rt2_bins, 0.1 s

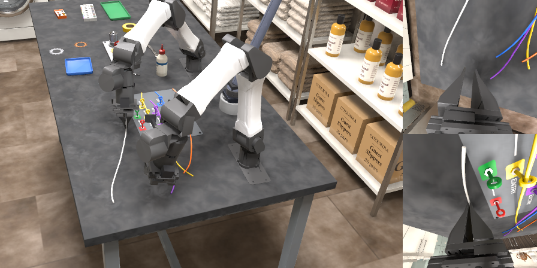R 393 43 13, 5 30 -95, -98 18 0, 2. L 382 353 76, 26 -21 -94, -96 -2 -27, 19. Camera 593 1332 940, -27 -76 -59, -95 30 6

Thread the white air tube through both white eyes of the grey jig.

0 128 128 128 128 128 128 255 128 128 128 128 128 128 190
